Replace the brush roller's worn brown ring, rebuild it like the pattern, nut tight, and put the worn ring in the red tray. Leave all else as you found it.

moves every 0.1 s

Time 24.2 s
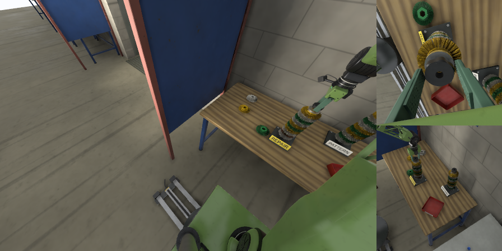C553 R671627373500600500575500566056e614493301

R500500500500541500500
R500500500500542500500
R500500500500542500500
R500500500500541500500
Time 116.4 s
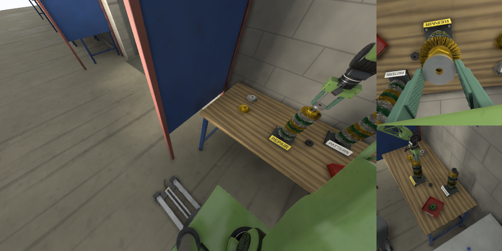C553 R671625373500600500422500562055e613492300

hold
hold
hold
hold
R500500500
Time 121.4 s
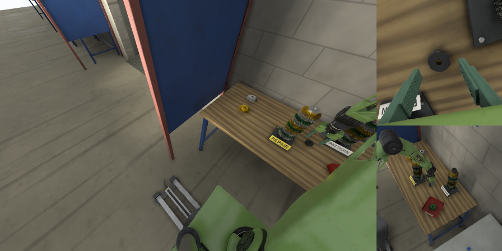C553 R710692359500600500435500576068e660534316

R500524500
R500528500
R499522499
R500512500
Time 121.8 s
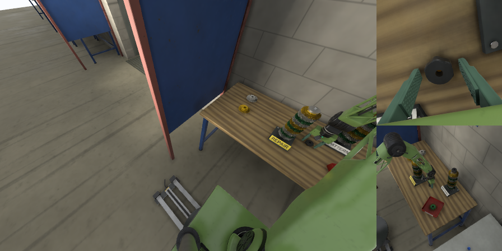C553 R710703359500600500435500576068e663541319

R500504500
hold
R500501500500500500466
R500501500
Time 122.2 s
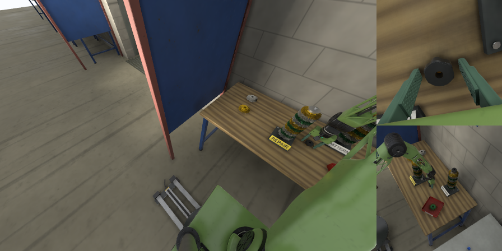C553 R710703359500600500435500576065e664541319

hold
hold
hold
hold
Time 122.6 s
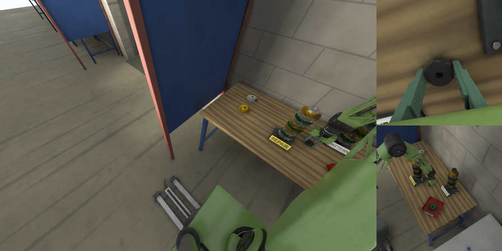C553 R710703359500600500435500576047e664541319

hold
hold
R499485500500497500500
R498470501500492500500
R494456502500481500500
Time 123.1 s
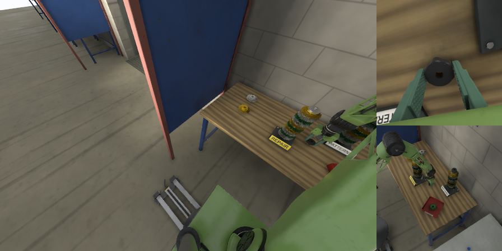C553 R710696359500600500431500572047e661537318

R492453503500470500500
R490451503500463500500
R490454504500461500500
R489457504500460500500
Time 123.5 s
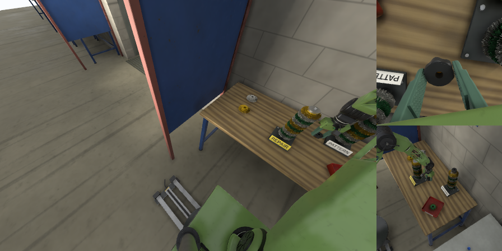C553 R706676360500600500404500529047e651523312

R489457504500460500500
R489456504500460500500
R489457505500459500500
R489457504500459500500
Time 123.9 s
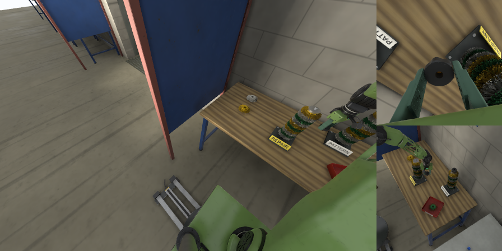C553 R701657362500600500405500468047e641511307

R489457503500460500500
R489458504499460501500
R488458504499459500500
R487460505500459500500
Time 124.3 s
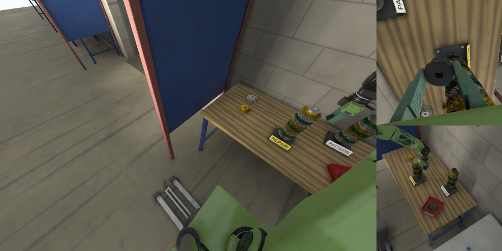C553 R696639364500600500441500420047e632502301

R486460505500460500500
R485464506500460500500
R482468507500460501500
R477473508500459501500
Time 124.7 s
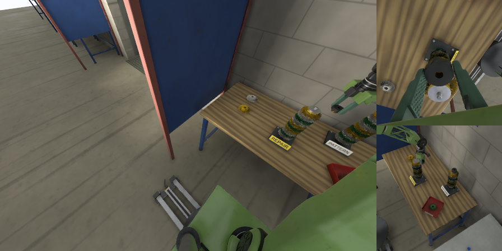C553 R689623366500600500497500400047e623495297

R473480510500459500500
R467490512500461500500
R465501513500464500500
R473514510500473500500
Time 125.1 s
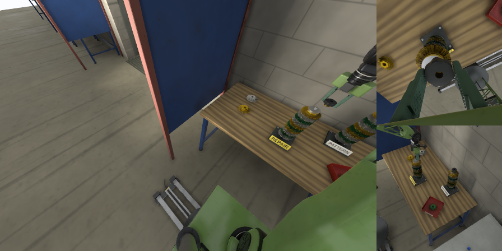C553 R675618371500600500553500415047e614491297

R484518505500484500500
R493513502
hold
R500500500500500501500
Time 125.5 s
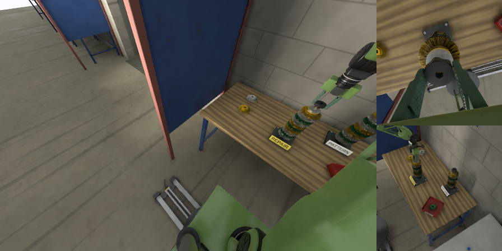C553 R671623373500600500565500424047e613492300

hold
R500500500500500500500
hold
R500500500
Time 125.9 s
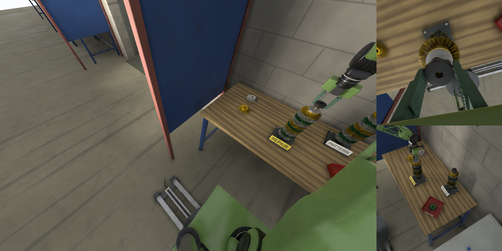C553 R671623373500600500565500424047e613492300

hold
R500503500
R500505500
R500506500
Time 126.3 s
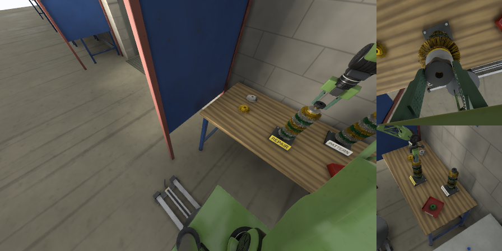C553 R671625373500600500565500424047e613492300

R500505500
hold
hold
R500501500500517500500
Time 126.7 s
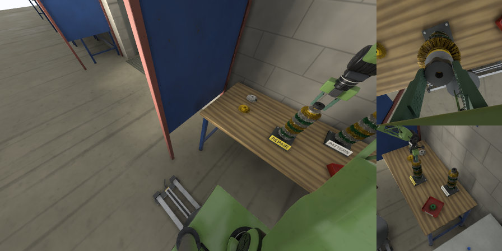C553 R671626373500600500565500424047e614493301

R500501500500534500500
R500501500500541500500
R500501500500542500500
R500501500500542500500
